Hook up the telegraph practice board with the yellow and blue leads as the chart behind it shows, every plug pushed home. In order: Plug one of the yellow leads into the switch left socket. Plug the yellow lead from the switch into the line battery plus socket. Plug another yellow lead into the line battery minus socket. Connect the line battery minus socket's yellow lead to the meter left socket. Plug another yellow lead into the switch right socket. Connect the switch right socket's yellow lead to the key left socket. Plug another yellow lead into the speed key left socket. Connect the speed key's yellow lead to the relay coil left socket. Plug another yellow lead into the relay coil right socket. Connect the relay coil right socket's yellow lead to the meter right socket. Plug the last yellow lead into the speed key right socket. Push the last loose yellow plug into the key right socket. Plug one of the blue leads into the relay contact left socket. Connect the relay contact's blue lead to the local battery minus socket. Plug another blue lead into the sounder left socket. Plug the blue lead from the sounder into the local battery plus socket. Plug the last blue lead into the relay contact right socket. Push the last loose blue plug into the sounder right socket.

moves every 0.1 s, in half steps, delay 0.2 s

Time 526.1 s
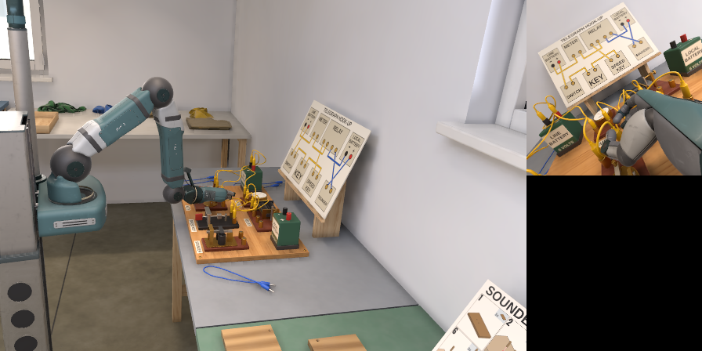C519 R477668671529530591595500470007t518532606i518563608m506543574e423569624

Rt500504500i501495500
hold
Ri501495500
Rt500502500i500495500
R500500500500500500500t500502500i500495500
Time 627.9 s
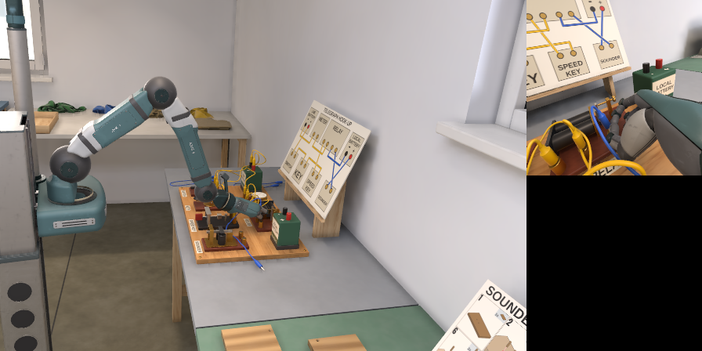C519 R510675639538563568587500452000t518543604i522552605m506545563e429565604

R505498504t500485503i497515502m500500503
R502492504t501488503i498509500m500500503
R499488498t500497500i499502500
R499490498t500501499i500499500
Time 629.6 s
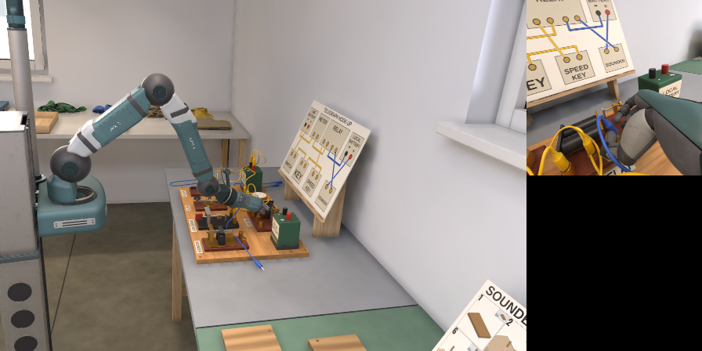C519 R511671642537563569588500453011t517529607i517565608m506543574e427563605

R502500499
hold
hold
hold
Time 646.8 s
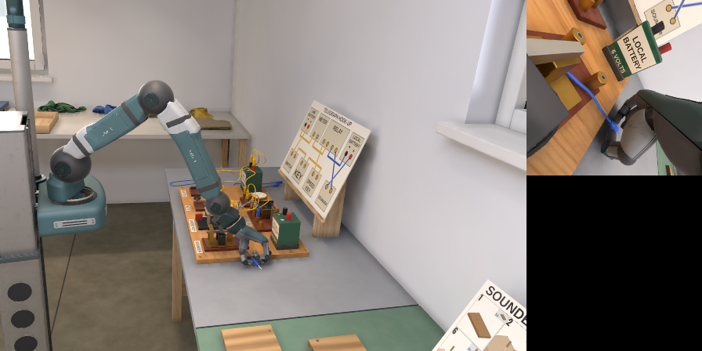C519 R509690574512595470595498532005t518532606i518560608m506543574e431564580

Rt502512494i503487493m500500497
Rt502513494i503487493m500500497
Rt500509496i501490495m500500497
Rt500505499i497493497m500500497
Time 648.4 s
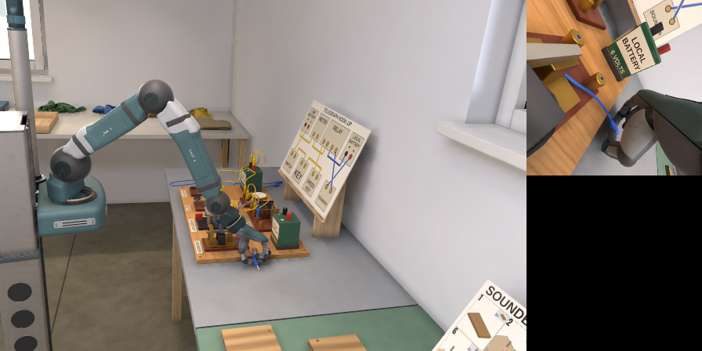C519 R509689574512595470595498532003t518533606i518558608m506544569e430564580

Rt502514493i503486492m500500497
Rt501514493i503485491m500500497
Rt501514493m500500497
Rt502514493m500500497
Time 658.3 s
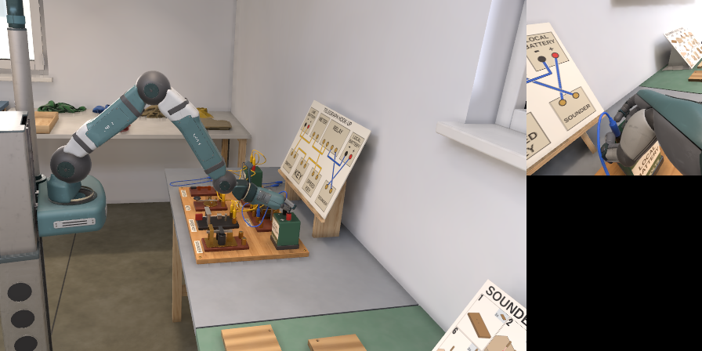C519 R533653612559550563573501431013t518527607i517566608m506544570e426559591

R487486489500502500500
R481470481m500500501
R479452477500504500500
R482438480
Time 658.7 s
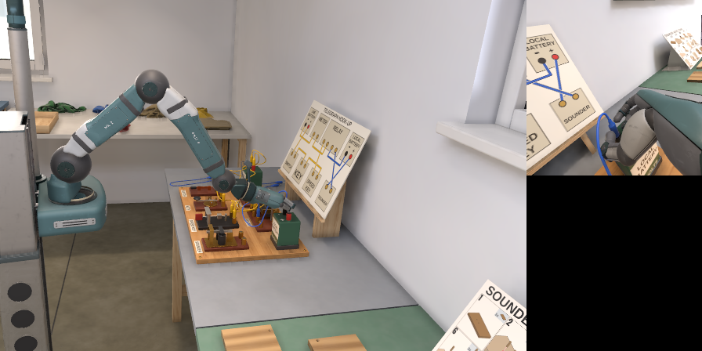C519 R532651611560550563572501431011t518529607i517566608m506543573e425558591

R490424490500502500500
R496422497
R500430500
R500446500
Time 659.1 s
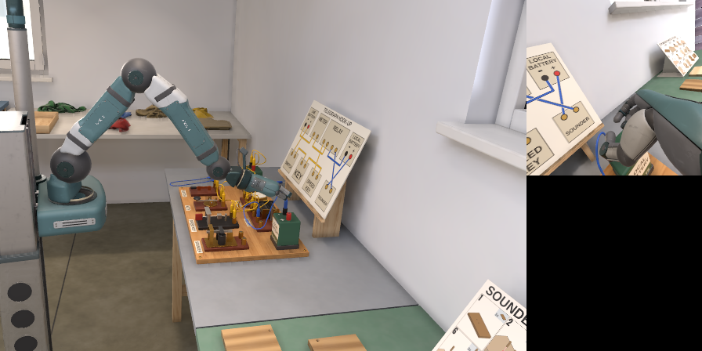C519 R528638607561549562571501430011t518529607i517566608m506543574e415550589

R500462500
R500478500
hold
hold
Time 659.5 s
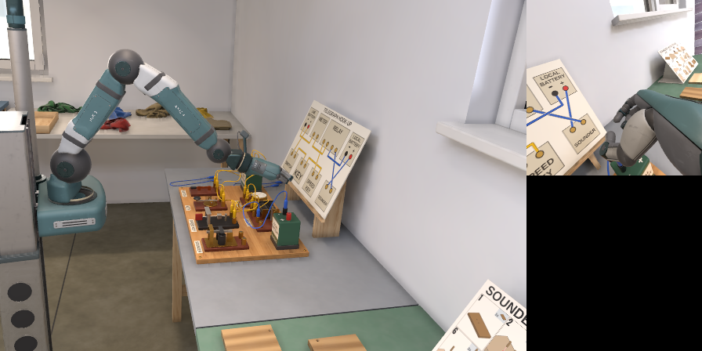C519 R528626607561550562571501429011t518529607i517566608m506543574e408545588

R500500500
hold
R490500508500498500500
R476502518498496501500
R455504531494492501500
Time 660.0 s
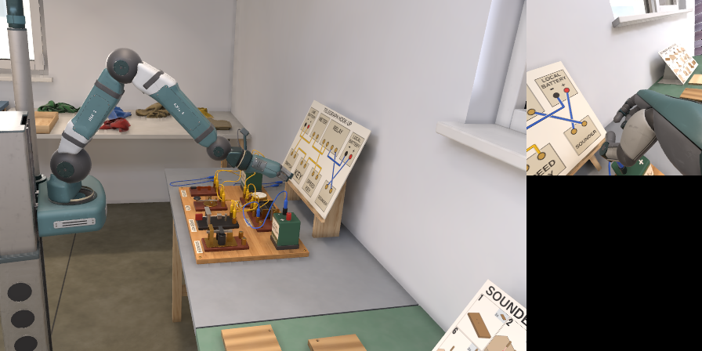C519 R528624607561549562571501429011t518529607i517566608m506543574e407545588

R440506544486484503500
R428514555479480507500
R419520565477474508500
R416524571476472506500
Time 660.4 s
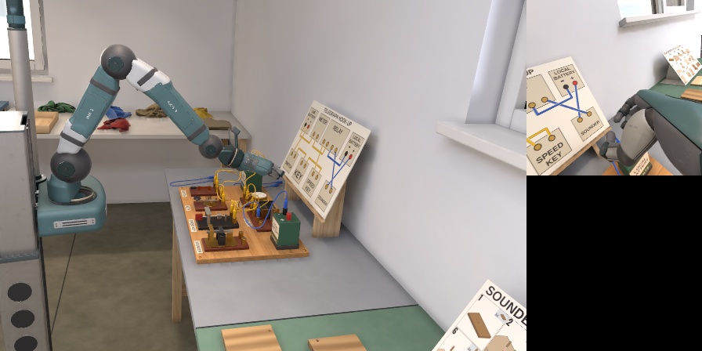C519 R519626613556554563575498434011t518529607i517566608m506543574e401542589

R417526573476470506500
R419528576476468506500
R420528578477466504500
R422530579477466504500
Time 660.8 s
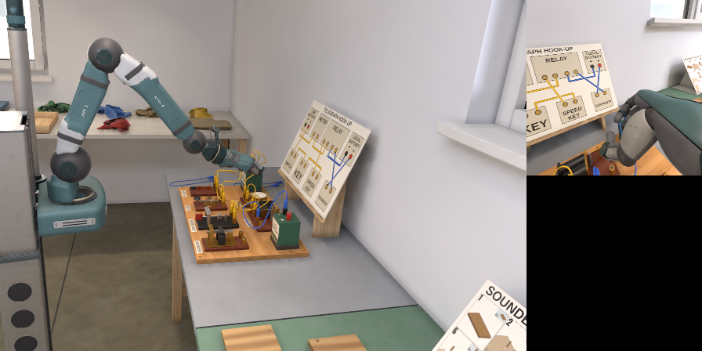C519 R500631627541567562587491452011t518529607i517565608m506543574e392539591

R423530581479464503500
R427530583479464503500
R430530584478462501500
R430532584479462500500
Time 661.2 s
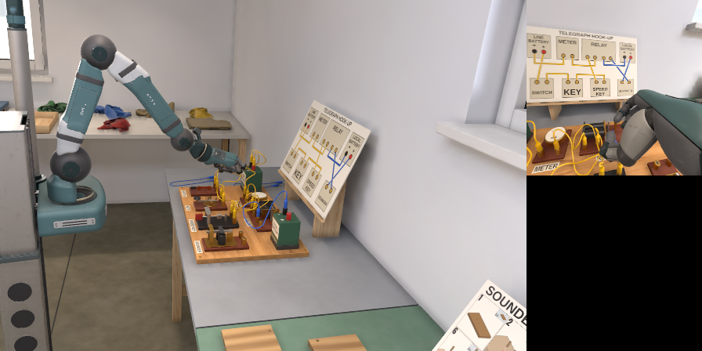C519 R483638642524579557596486477011t518529607i517565608m506543574e387537594

R431534586479462500500
R432534587481460499500
R433532591481460499500
R435532590480460497500
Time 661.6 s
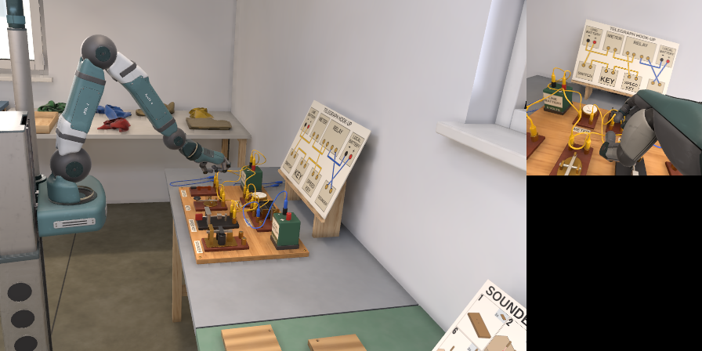C519 R467645659510587548599485507011t518529607i517565608m506543574e387538598

R436534592482460496500
R439534593484460495500
R439536593484460495500
R440536594483460493500
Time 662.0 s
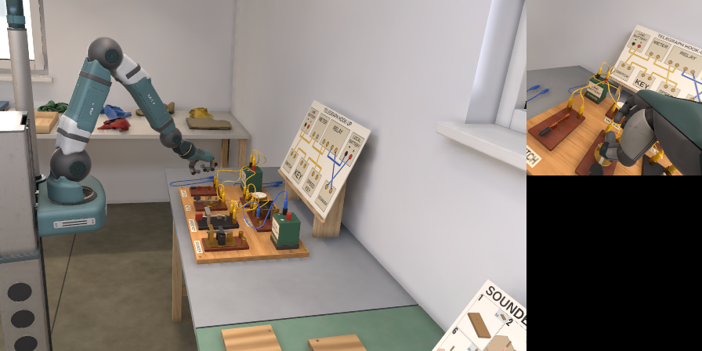C519 R453653676500594535591486538011t518529607i517565608m506543574e389540606

R441536596483460493500
R442536598485462492500
R443538600485462492500
R444540599485462492500
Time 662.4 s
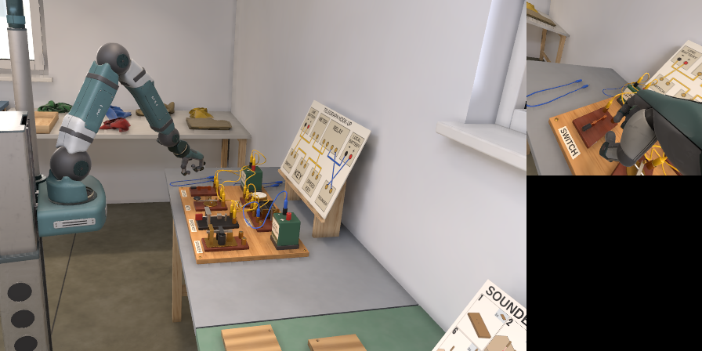C519 R441661695496598521575489565011t518529607i517565608m506543574e391545618

R447540599485464492500
R451538595486466492500
R456536583489472492500
R466530567495480496500
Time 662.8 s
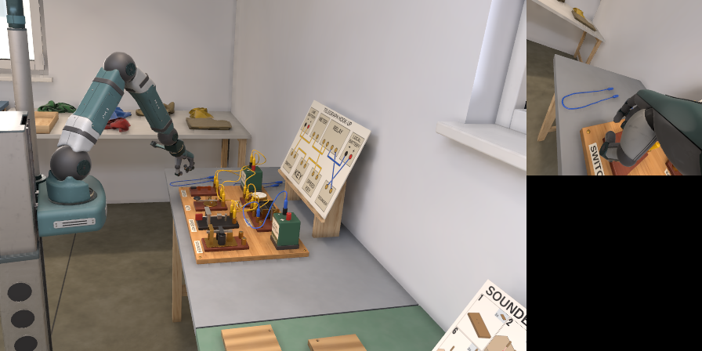C519 R430669715498600508553495584011t518529607i517565608m506543574e391553633

R477522546499488498500
R485514531
R490508519
R494504510502498499500
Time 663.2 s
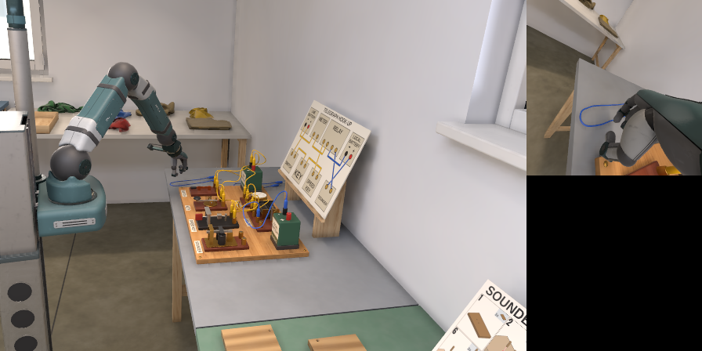C519 R423676729501600502539498592011t518529607i517565608m506543574e390562643

R497502504
R499502503500500500500
R498500501
hold
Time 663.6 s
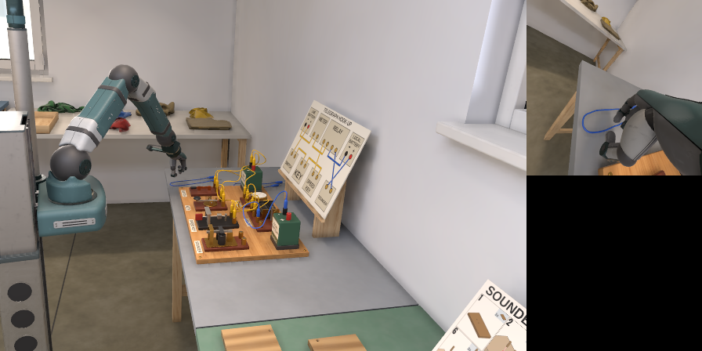C519 R422677732501600502537497593011t518529607i517565608m506543574e390563645

hold
hold
R493508504499490494500
R485518506496480489500
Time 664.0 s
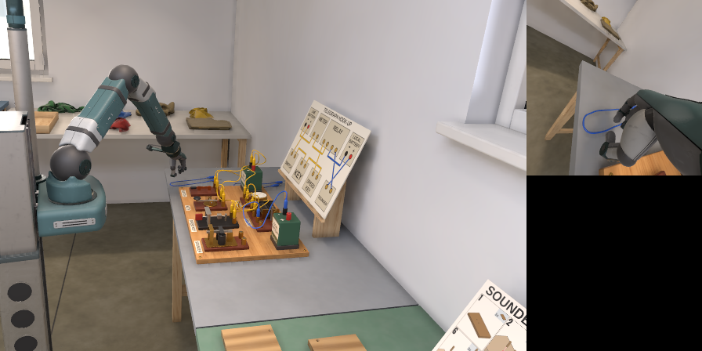C519 R421677732501600502538498593011t518529607i517565608m506543574e390563645

R481526506496476484500
R481532506497476486500
R486540503497484490500
R492544502497492495500
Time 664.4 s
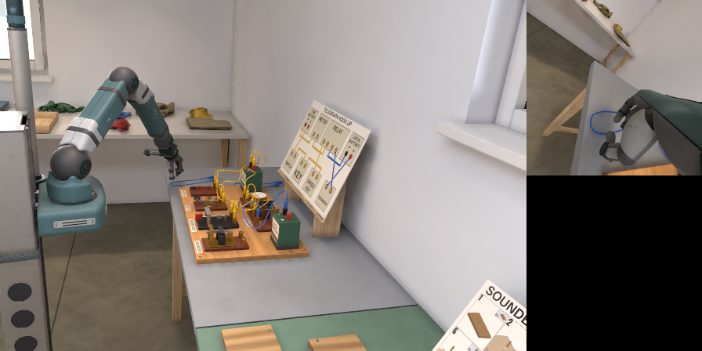C519 R419682733510600501524497597011t518529607i517565608m506543574e389565647

R498534501
R500520500
R500510500
R500508500
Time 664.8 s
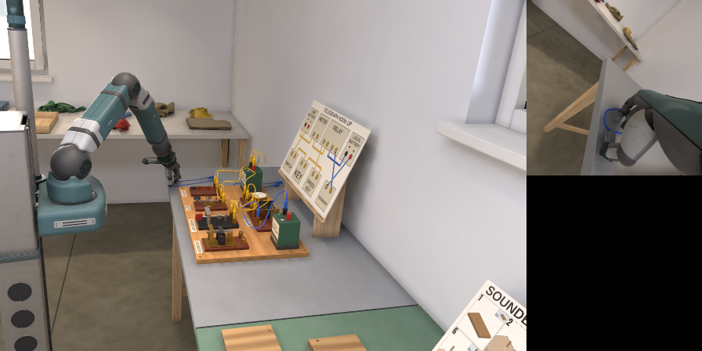C519 R417690734513599500518498598011t518529607i517565608m506543574e390570651

hold
R499502498
R499502498500500500500
hold
Rt500505500i501495500
hold
Ri501495500
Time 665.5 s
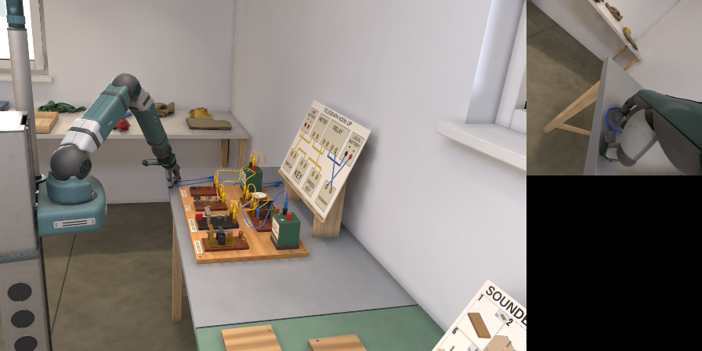C519 R417691734513599500518498598011t518529606i517565608m506543574e390571652

Ri500495500
Rt500501500i500495500
Rt500502500i500495500
Rt500503500i500496501
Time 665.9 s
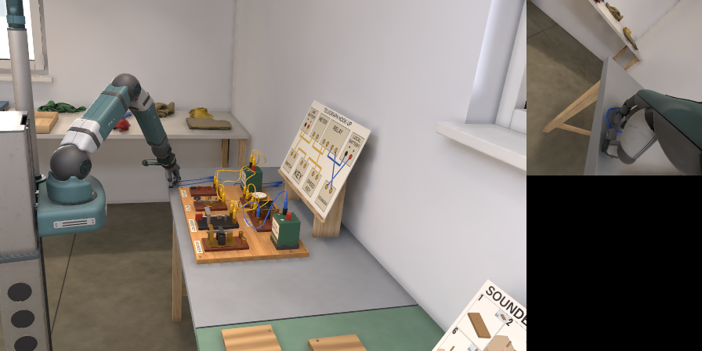C519 R417691734513599500518498598003t518534606i518559607m506543574e390571652

Rt500503500i500496500
Rt500503500i500496500
Rt500503500
Rt500504500i501496500
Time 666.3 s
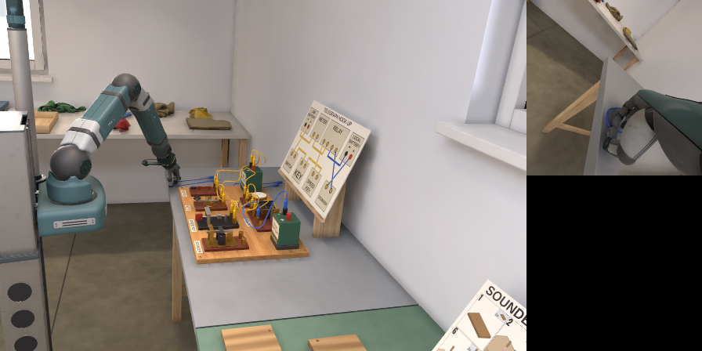C519 R417691734513599500518498598000t518536607i519554608m506543574e390571652

Rt500504500i501496499
Rt500505500i501496499
Rt500501499i500498499
Rt500504497i500496497m500500499
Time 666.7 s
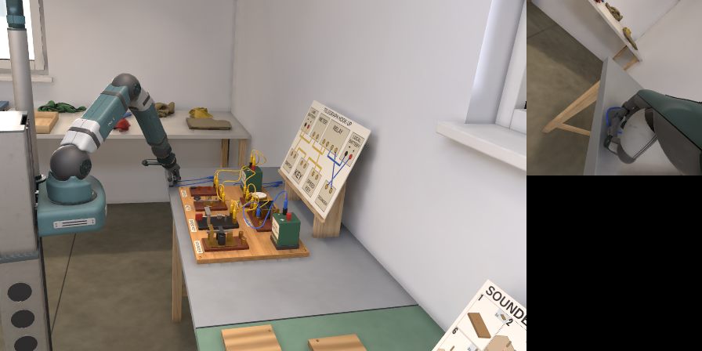C519 R417691734513599500518498598000t518539607i520551608m506543574e390571651

Rt501506496i501494496m500500497
Ri501494496
Rm500500497
R500500500t500507496m500500497
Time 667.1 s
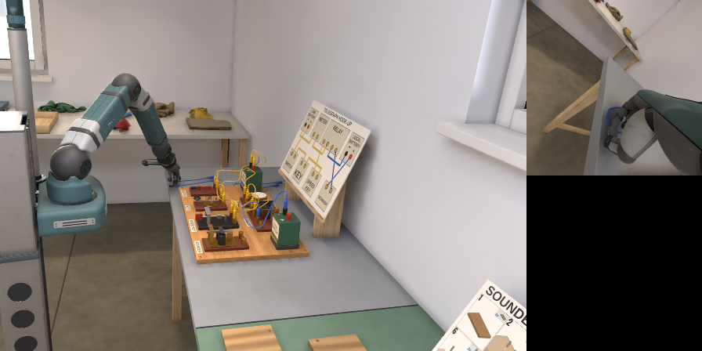C519 R417691734513599500518498598000t518539607i519551608m506543572e390571651

R500496500m500500497
R500488500m500500497
R502480499m500500497
R502474499t500505497i501495497m500500497
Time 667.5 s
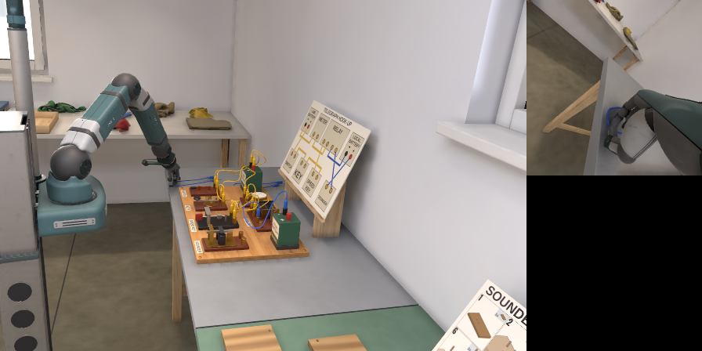C519 R417690734513599500518498598000t518539607i519551608m507543568e390571651

R500474500t500504498i501497498
R500484500m500501499
Rm500501500
Rm500500501
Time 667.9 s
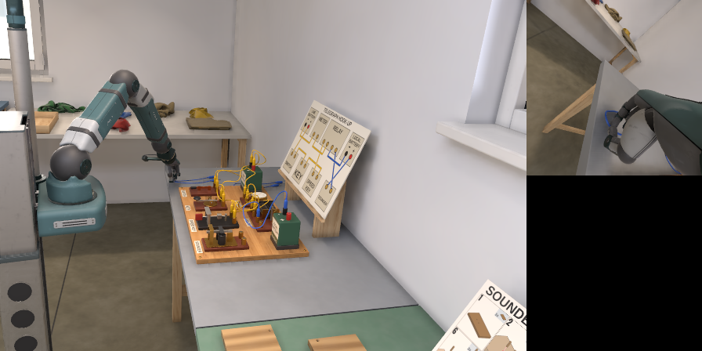C519 R417685734513599500518498598000t518539607i519552608m507544565e389568649

R500498500
R500496500i500496498m500500501
R505482504
R512464509
R518444515500502500500
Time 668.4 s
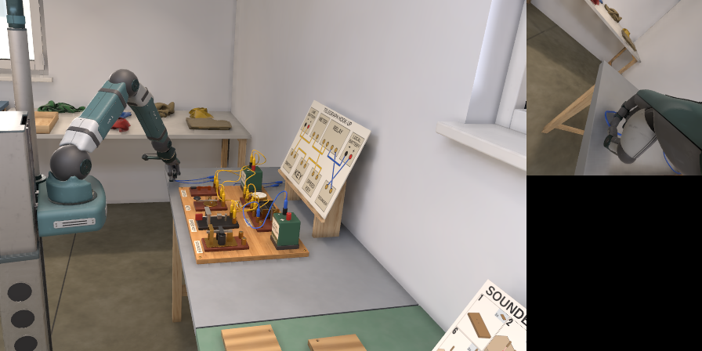C519 R417684734513599500518498598000t518539607i519552608m507544566e389567649

R522426520
R529418523500504500500
R536414528501506502500
R542416532501506502500
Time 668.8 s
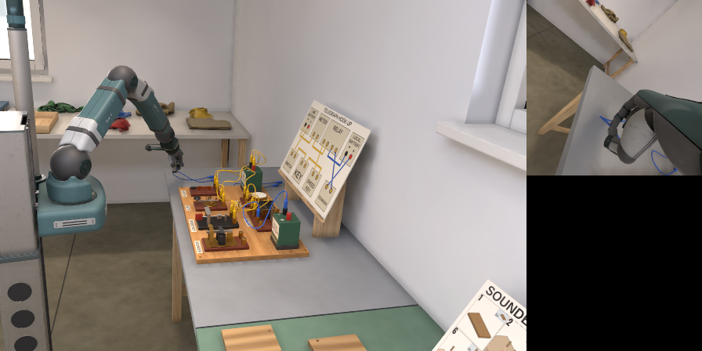C519 R421673737513599500519498598000t518539607i519552608m507544566e389564646

R548420533500506500500
R550424534500506500500
R553424535501508502500
R553424535501508502500
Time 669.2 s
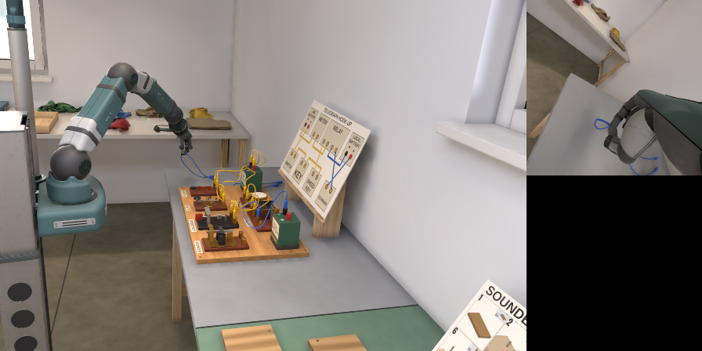C519 R429655744513599499523498597000t518539607i519552608m507544566e390562643

R551422531501508502500
R548418526502510504500
R544418522502510504500
R535422515502508504500
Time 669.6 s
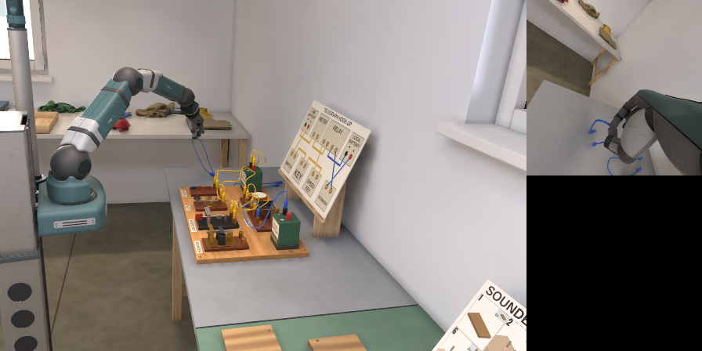C519 R441638752511599499529498596000t518539607i519552608m507544566e394566645

R527430508502508504500
R518448504504506503500
R513466502503504501500
R508480502
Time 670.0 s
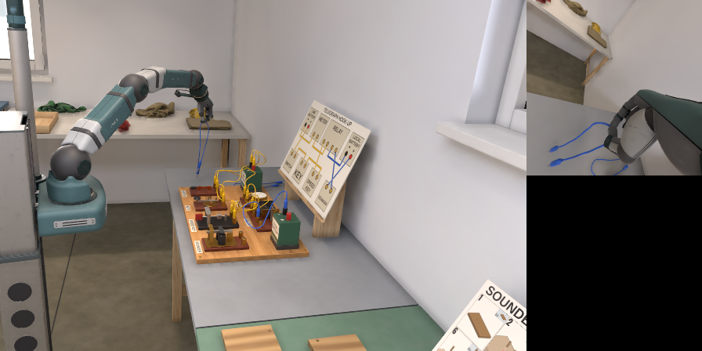C519 R448621755508600499536498593000t518539607i519552608m507544566e398571648

R505488502500502500500
hold
R502496499
hold
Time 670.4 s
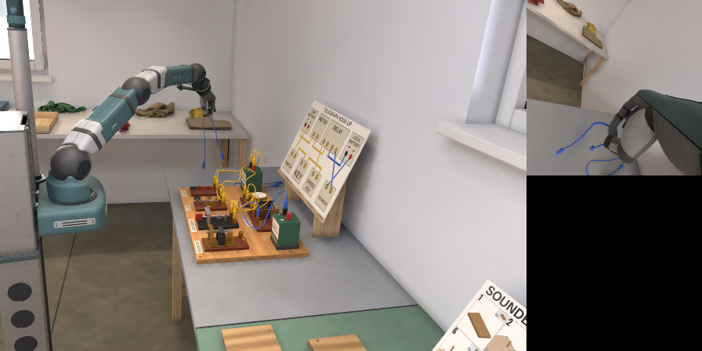C519 R450616756507600500538497593000t518539607i519552608m507544566e399573649

hold
hold
hold
hold
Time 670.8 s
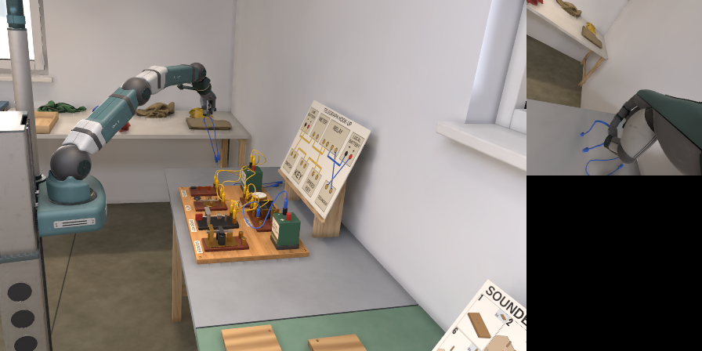C519 R450615756507600500538497592000t518539607i519552608m507544566e399574649

hold
hold
hold
hold
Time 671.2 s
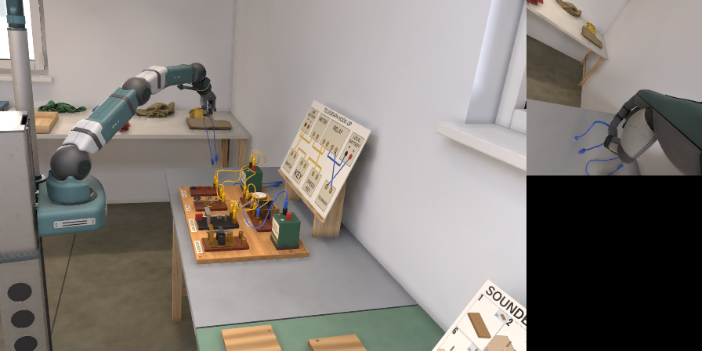C519 R450615756507600500538497592000t518539607i519552608m507544566e399574649

hold
hold
hold
hold
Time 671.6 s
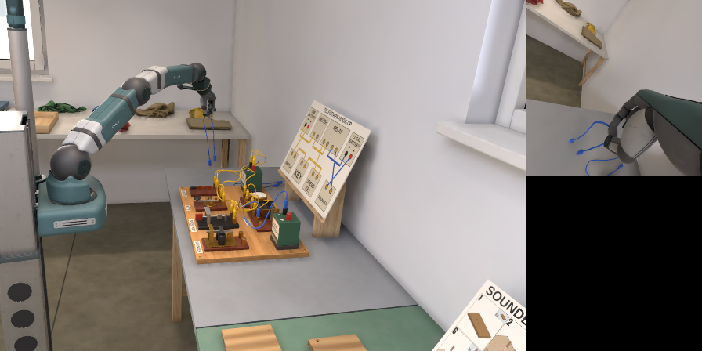C519 R450615756507600500538497592000t518539607i519552608m507544566e399574649

hold
hold
hold
hold
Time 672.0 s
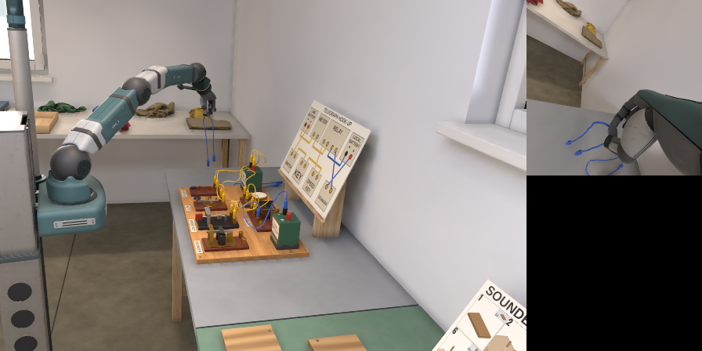C519 R450615756507600500538497592000t518539607i519552608m507544566e399574649

hold
hold
hold
hold
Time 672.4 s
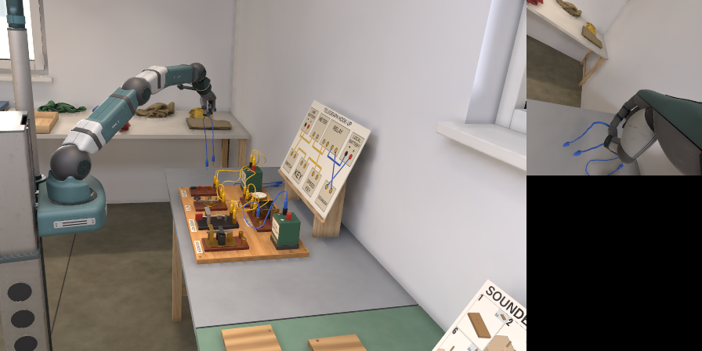C519 R450615756507600500538497592000t518539607i519552608m507544566e399574649

hold
hold
hold
hold
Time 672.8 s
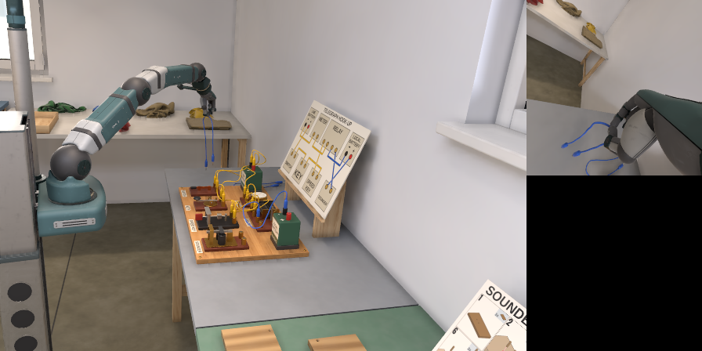C519 R450615756507600500538497592000t518539607i519552608m507544566e399574649

hold
hold
hold
hold
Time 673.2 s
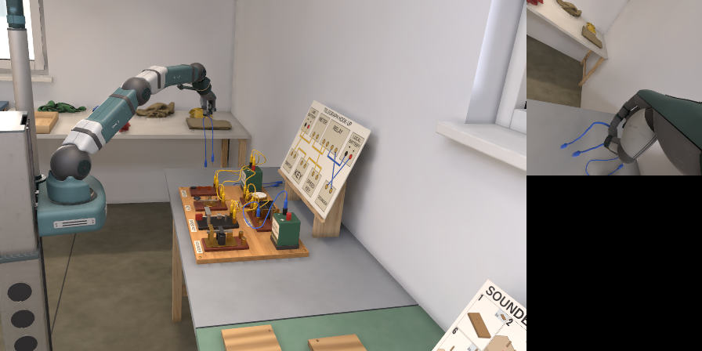C519 R450615756507600500538497592000t518539607i519552608m507544566e399574649

hold
hold
R501486493501502502500
R503470485501504502500
R507452476501506502500
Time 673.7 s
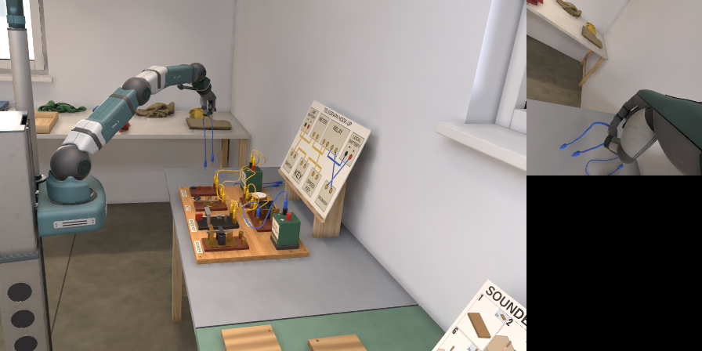C519 R450615756507600500538497592000t518539607i519552608m507544566e399574649

R508438468502508504500
R510422460500510504500
R513410449500512504500
R520408432502514504500
